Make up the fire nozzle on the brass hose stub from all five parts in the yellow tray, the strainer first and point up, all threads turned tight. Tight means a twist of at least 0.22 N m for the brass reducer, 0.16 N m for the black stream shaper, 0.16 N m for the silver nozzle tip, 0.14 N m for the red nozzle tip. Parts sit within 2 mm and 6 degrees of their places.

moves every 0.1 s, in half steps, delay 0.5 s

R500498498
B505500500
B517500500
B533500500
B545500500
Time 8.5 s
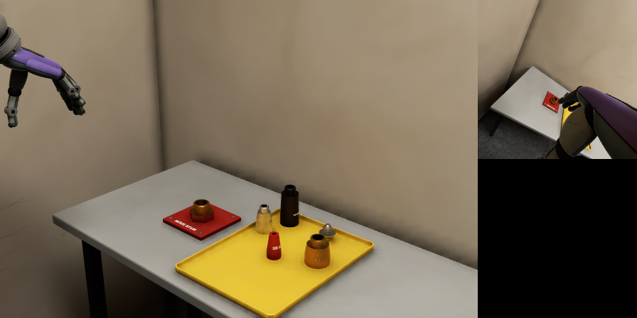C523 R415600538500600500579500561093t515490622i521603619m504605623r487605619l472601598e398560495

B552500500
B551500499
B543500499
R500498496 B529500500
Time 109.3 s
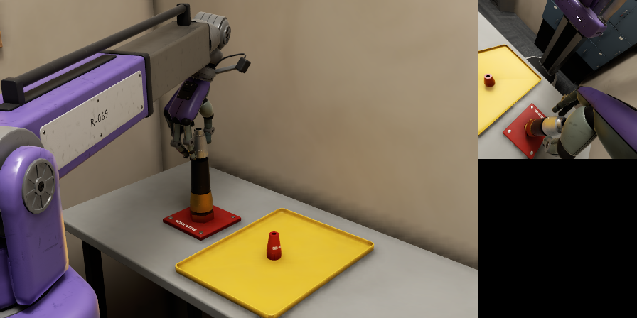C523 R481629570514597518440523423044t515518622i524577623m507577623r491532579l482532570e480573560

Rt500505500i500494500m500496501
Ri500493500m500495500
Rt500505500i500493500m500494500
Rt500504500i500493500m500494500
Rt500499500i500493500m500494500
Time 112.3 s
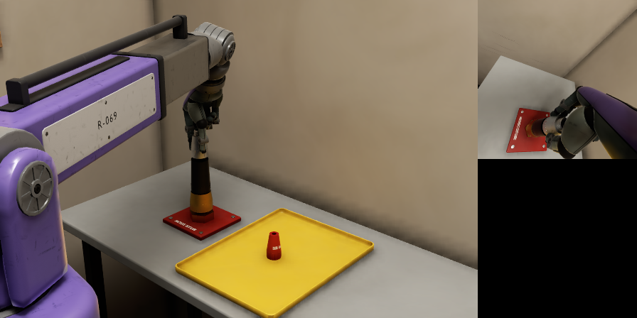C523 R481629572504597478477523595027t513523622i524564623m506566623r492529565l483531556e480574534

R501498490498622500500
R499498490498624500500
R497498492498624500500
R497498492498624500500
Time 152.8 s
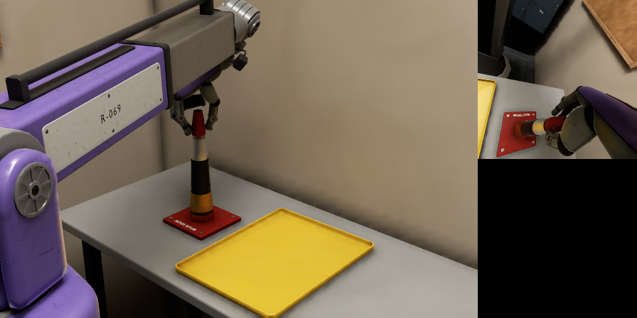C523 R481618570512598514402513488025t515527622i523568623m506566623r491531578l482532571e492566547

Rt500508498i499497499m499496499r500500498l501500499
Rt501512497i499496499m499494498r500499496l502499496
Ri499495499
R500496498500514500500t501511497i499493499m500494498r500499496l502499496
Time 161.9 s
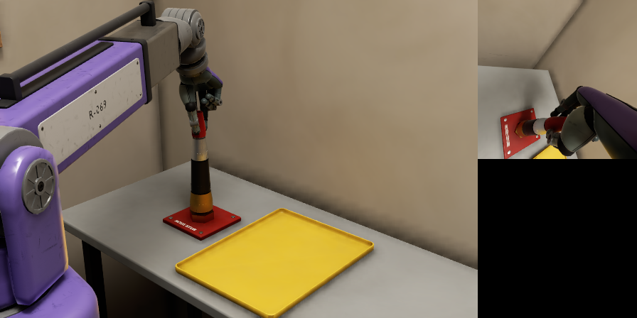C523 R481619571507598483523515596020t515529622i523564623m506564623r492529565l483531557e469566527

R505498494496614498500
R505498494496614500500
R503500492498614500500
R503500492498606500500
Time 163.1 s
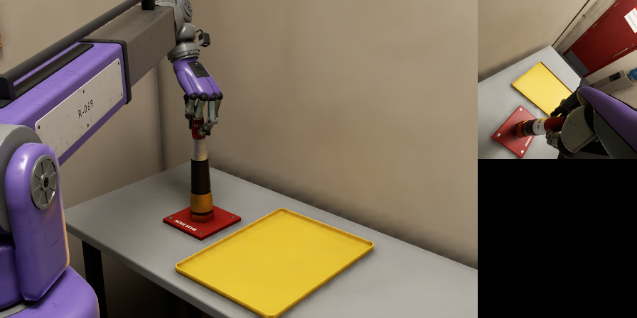C523 R482619571482598502568514428020t515528622i523563623m506564623r492529564l483531556e464566562

R500498500502440500500r499500500l499500500
R498500502502408500500i499501500m500501500r499500500l500500501
R498498502502386500500t499500500i500501500m500501500r500500501l500500501
R496498502500376500500t499498500i500504500m500503500r501500500
R496498502502372500500t499494500i500510500m500507500r500500503l501500502
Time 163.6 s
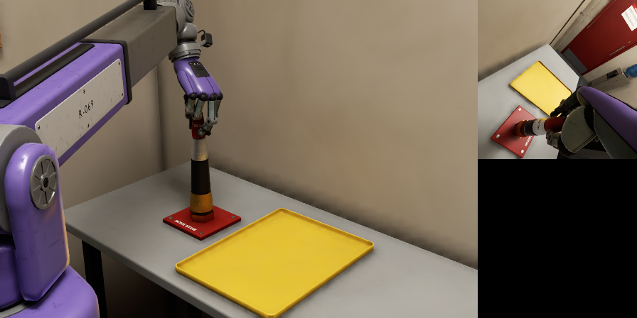C523 R482619571481598501568514428021t515528622i524563623m506564623r492529564l483531556e465566563

R494498499502370500500i500508500m500507500r500501507l501499506
R494496497504372500500t500497500r500501505l500500510
R494496497504372500500t501500500i500500499r500501503l500500506
R496498498504372500500m501501500r500501503l500502507
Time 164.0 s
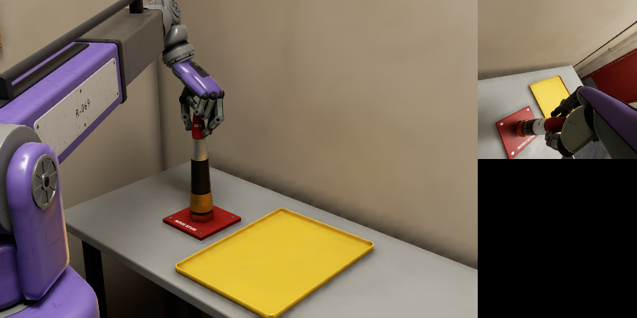C523 R482619571483598491596515475024t515526622i523565623m506565623r491529565l482531556e459566554

R496498498504370500500r500501503l500502505
R498498496504372500500t500501500r500501503l500502506
R499496494506374501500r499501503l500501504
R499496494504372502500r499501503l500501502
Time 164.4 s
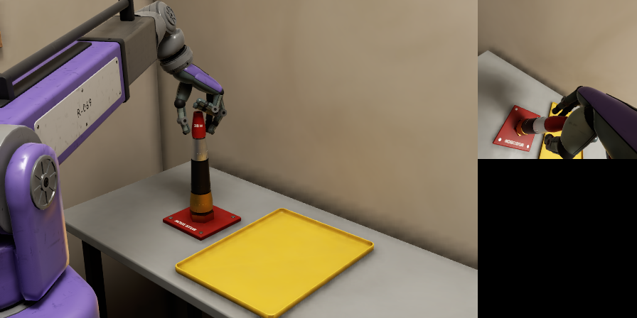C523 R481619571495598480580516558037t514521622i523574623m506572623r492529570l483530562e459566537

R501496494504372502500l500500501
R501498494502372502500r500500501l501500501
R503498494502374502500
R503498494502372502500
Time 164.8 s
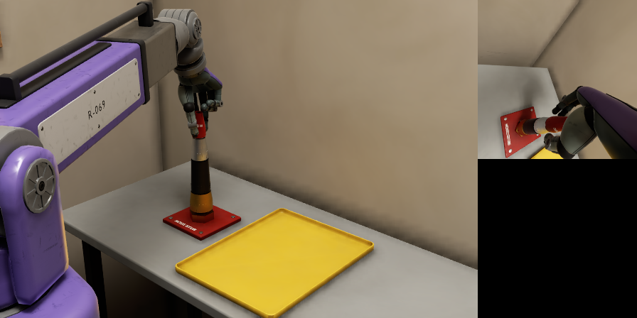C523 R481619571511598483506516599036t515521622i523573623m507573623r492531575l482532568e470567528

R504496496502372502500
R504496496500374502500
R504498496500392502500
R502498498500416502500
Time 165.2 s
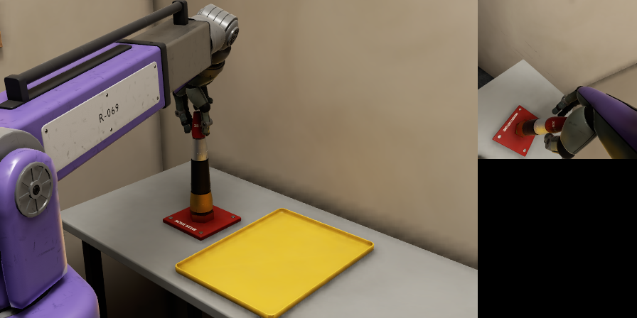C523 R481619571519598497436515575036t515522622i523573623m507573623r491532578l481532570e484567532

R500498498500450500500
hold
R500498498500496500500
R500496498
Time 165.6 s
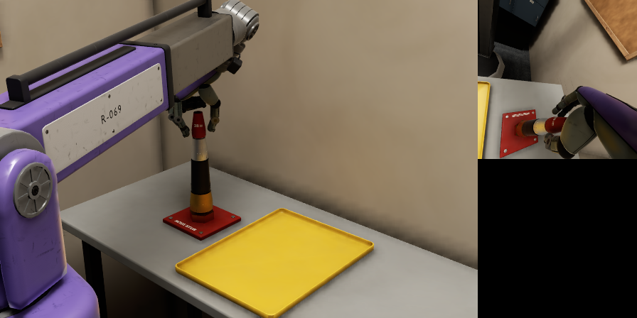C523 R481619570513598514402514488036t515522622i523573623m507573623r491532578l482532571e492566547

hold
hold
Rt500502500m500498500
Rt500505500i500497501m500494500
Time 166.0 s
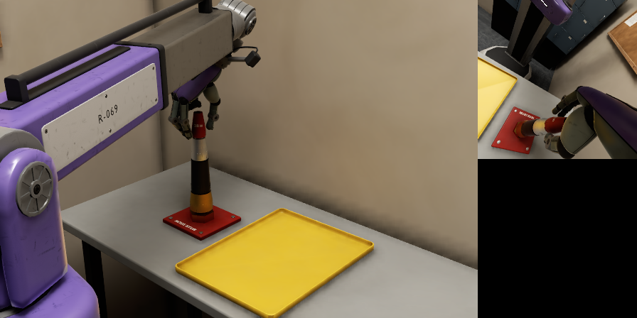C523 R481619570506598518414514451036t515522622i523573623m507573623r491532578l482532571e491567555

Rt500505500
Rt500505500i500497500m500494500
Rt500505500i500495500m500494500
Rt500499500i500492500m500494500
Rm500499500
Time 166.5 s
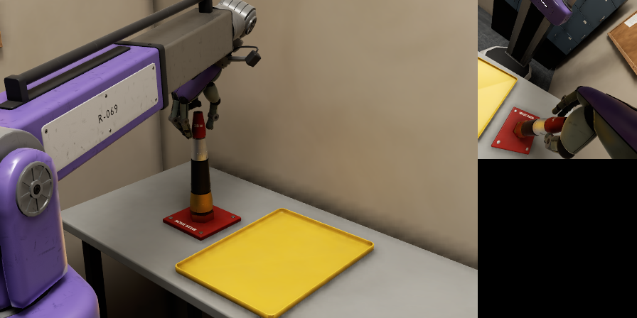C523 R481619570505598517414513451035t515523622i523573623m507572623r491532578l482532571e491566555

Rt500499499i500493499
Rt500508498i500497499m499495498
Rt501519494i499491498m499489496r500499496l501500497
Rt502524492i498488497m499487495l502499496
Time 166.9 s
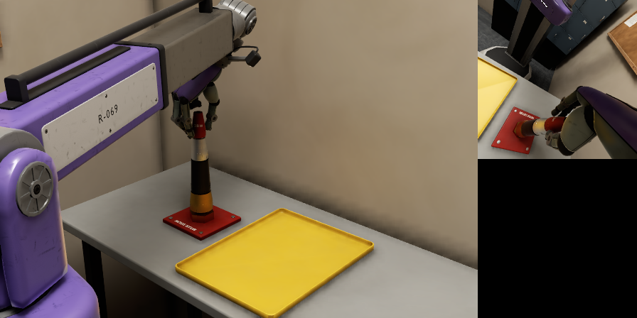C523 R481619570505598517414513451025t515527623i523568623m507566623r491532578l482532571e491566555

Rr500499496
R500498498500504500500t502521493r500499496l502500496
R500498498500526500500r500499496l501499496
R498498498500554500500r500499496
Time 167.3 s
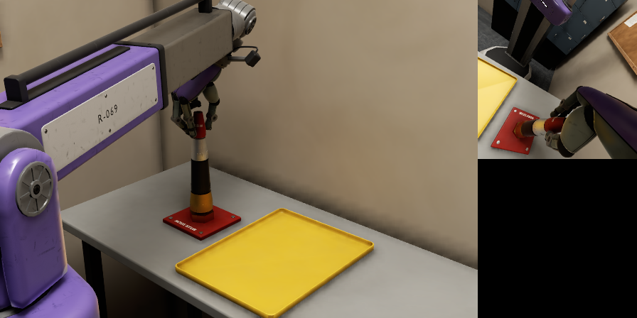C523 R481619570505598517414513451023t515526622i524564623m506564623r491532578l482532570e491566555

R498498500500584500500r500499496l501499496
R498498500500604500500t503524491i498487496m500486494r500499496l501500496
R498498502500612498500t503527490i498485496m500485494r500499496
R498498502502616498500t504529487i498484495m499483492r500499496l501500497
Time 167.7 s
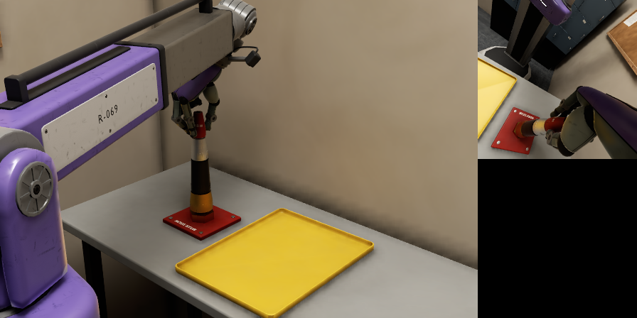C523 R481619570506598517413513453020t515528622i524563623m506564623r492530574l483531565e491567555

R500498502502614498500r500500496
R502498500502616500500r500500496l500501498
R502498502502616498500t504529488m500484493
R502498502502616498500
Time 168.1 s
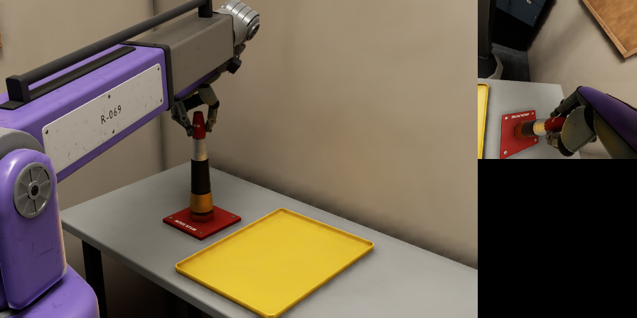C523 R481619570514598510401513511020t515528622i524562623m506564623r492529569l483530560e492567545

R504498500500614498500i496484495r500500497
R504498500500614498500
R504498498500614498500
R504498496500616498500
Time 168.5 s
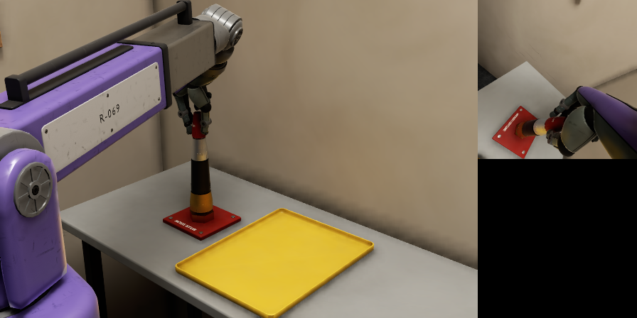C523 R481619571517598496439514578019t515529622i525562623m505563623r492529566l483531557e484567532

R506498497498616498500
R504498496498616498500
R505498494496616498500
R505498494496612498500
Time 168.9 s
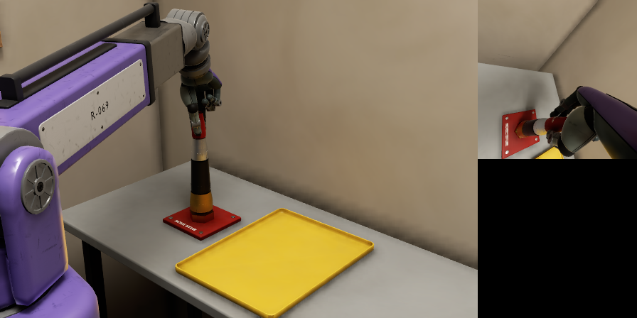C523 R481619571509598484513514598019t514528622i524562623m507564623r492529564l483531556e471567527

R505498494496594498500t505529488
R503498494498574500500
R503498494498562500500
R501498494498560500500
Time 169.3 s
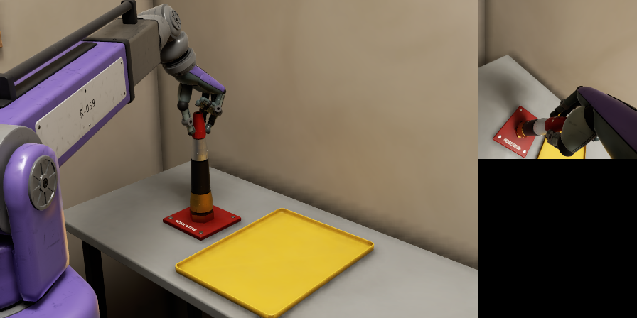C523 R482619571495598483580514559020t514528622i524562623m507564623r492528564l483531556e460567534

R501498492498560500500t509530487
R501498492498560502500
R501498492498560502500
R499498492500556502500
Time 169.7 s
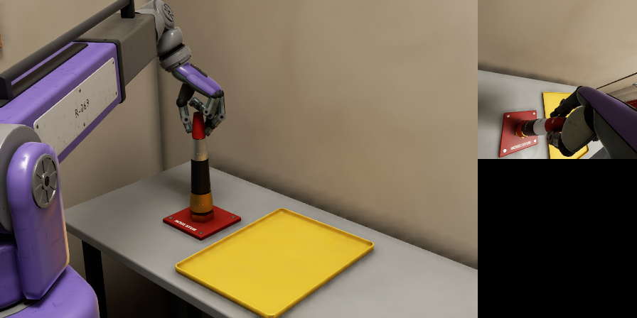C523 R482619571486598488599514502019t513528622i524562623m507564623r492528564l483531556e457567547

R498496496500490500500t515530487i497487496m498483493
R498496498t517531486m498482492
hold
hold
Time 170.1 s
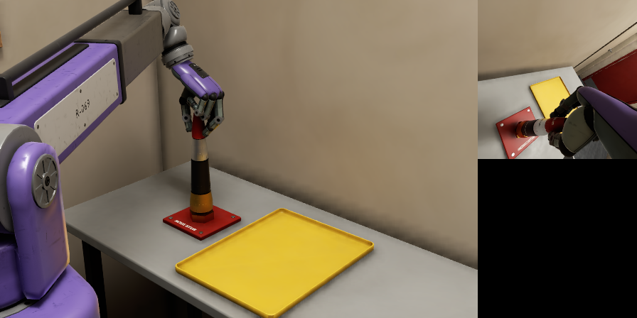C523 R482620571483598494591514462019t510528622i524560622m508564623r492528564l483531556e459567555

Rt515531486i497485495m497483492
Rt512524491i497489497m498487495r500500499
Rt504508498i499496499m499496498
R498498496t500499500i500501500m501500500r499500500
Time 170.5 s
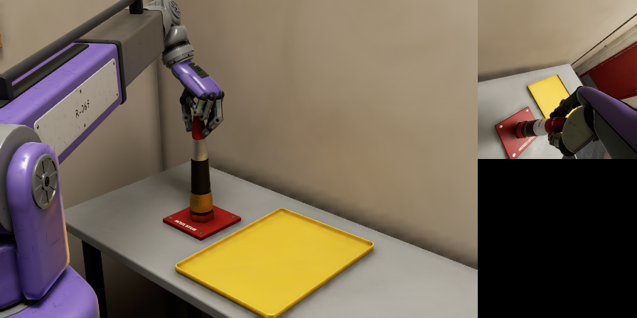C523 R482619571483598494591513461019t511528622i524561623m508564623r492528564l483531556e459567556

R496498496500500502500m501501500r499500500
R494494495502498500500t501499500i500501500r500500499
R494472495502500496500i500501500m501501500r500500499
R495444493503504490500t500497500i499502500m500502500
R493412487503504488500t501495500i499506500m500506499r500500503l500500502
R490396475503500488500t503493500i499511500m499508500l500500507
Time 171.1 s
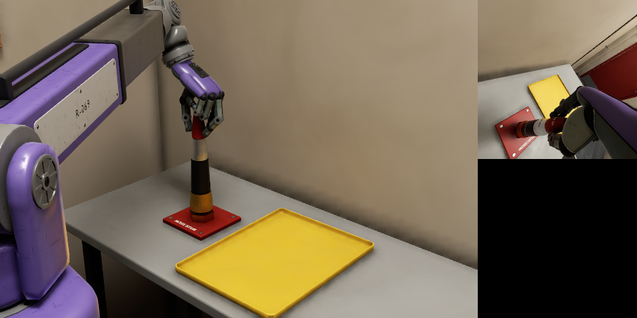C523 R482619571483598494591514462022t510526622i525562623m507565623r492528564l483531556e460567556

R483402450503500488500t503493500i500512500m499510500r499501509l500500510
R475422427503500488500t503492500i500512500m498510500r499501506l500499508
R475450423503500488500t502491500i500511500m499511500l500501507
R480470438503500488500t501489500i500511500m499511500r500501503l500502506
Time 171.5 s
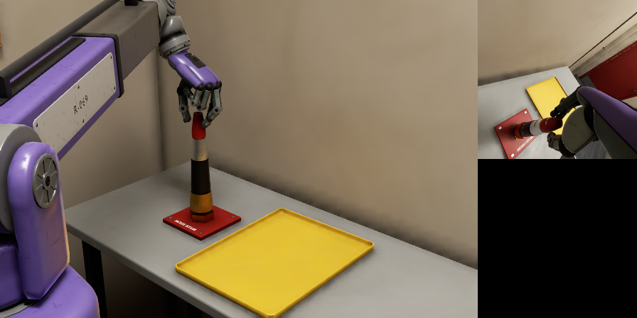C523 R481612571487599496591511461026t511525622i524565623m508567623r492528564l483531556e458563555

R488486463t500489500i500511499m500511500r500501503l500502504
Rt500488500i500511499m500511500r500501503
Rt500489500i500510498m500511500r500501502l500501502
R502500498500500500500t500488500i500510498m500511500
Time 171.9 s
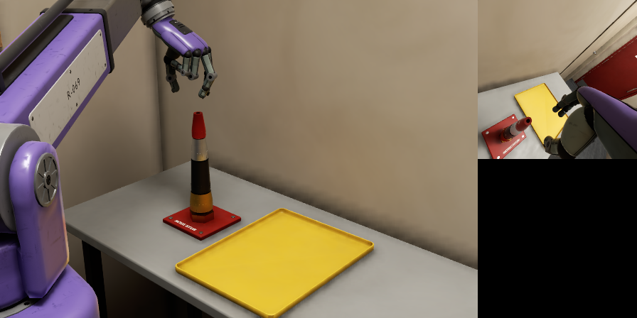C523 R478595560495600499592504461048t514516622i524579623m507579623r491529573l482530565e451549546

Rt500489499i500509497m500511499
Rt500492500
hold
hold
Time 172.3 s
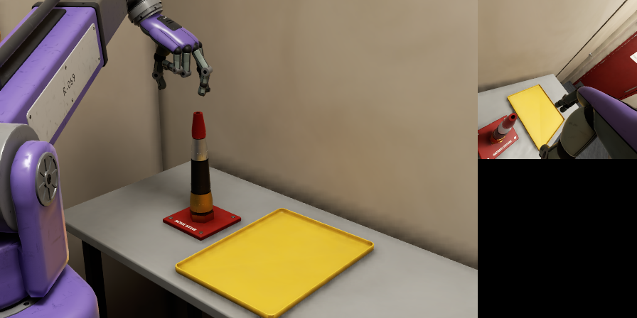C523 R476592554499600500592501461075t515503622i524593622m507593623r491531577l482532569e447547537

hold
hold
hold
hold
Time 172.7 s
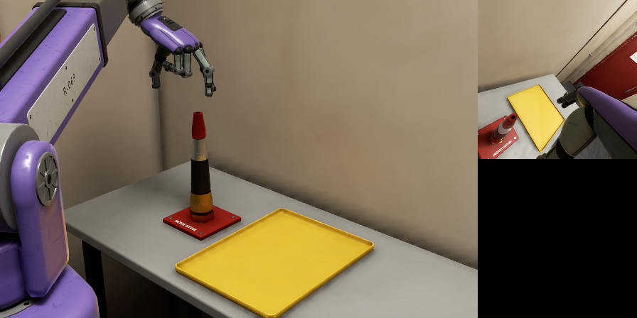C523 R476592554499600500592501461093t515491622i524603619m507605623r492531578l481533570e447547537

hold
hold
hold
hold
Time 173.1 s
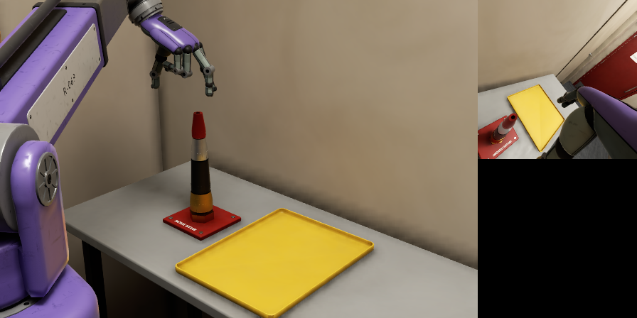C523 R476592554499600500592501461093t515490622i524603619m507605622r492531578l481533570e447547537

hold
hold
hold
hold
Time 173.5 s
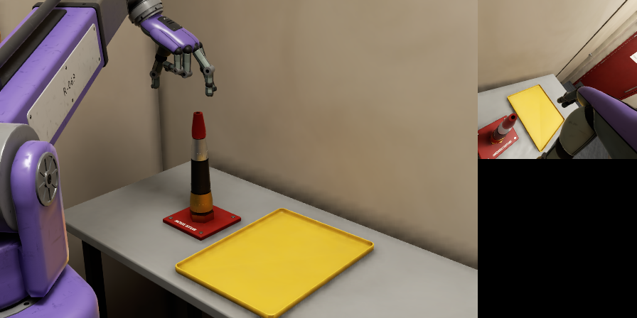C523 R476592554499600500592501461093t515490622i524603619m507605622r492531578l481533570e447547537

done
